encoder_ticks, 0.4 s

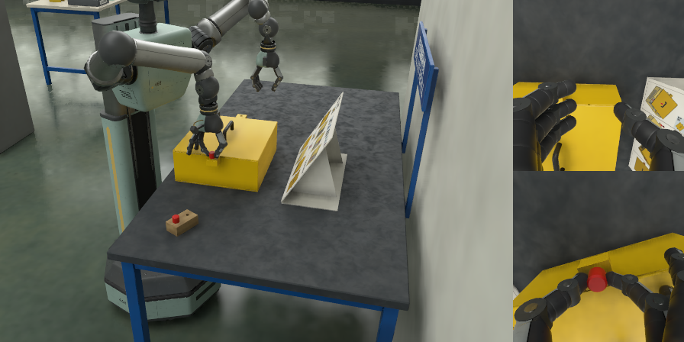R joints 123 31 -116 122 -69 17 -10, 449 -133 146, 4 -1 -100, -99 -14 -4, 15, tips 0 -19 144, 23 78 145, 0 14 146, -23 78 145. L joints 153 58 -130 132 -82 33 -6, 385 301 243, 1 -1 -100, 95 32 0, 41, tips 0 26 145, 23 -33 146, 0 -32 147, -23 -33 147. Torso joints 667. Base. Camera 1414 -1260 912, -49 72 -49, 82 57 1
3447,2400,728,3437,1266,2243,1937,15,0,-19,144,23,78,145,0,14,146,-23,78,145,3790,2707,567,3550,1115,2419,1982,41,0,26,145,23,-33,146,0,-32,147,-23,-33,147,667,0,0,2048

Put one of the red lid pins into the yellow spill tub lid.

3444,2398,727,3434,1267,2241,1936,1,0,2,136,23,78,145,0,-14,131,-23,77,145,3790,2707,567,3550,1116,2419,1982,41,0,26,145,23,-33,146,0,-33,147,-23,-33,147,667,0,0,2048
